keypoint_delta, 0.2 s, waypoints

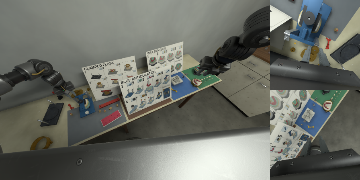R 395 382 381, 11 94 33, 95 0 -32, 26. L -492 608 363, 0 100 0, -80 0 -60, 26. Base. Camera 724, 0 83 56, 100 0 0

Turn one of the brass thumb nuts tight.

R501500501498500498498500498 L500501500498500518502500483
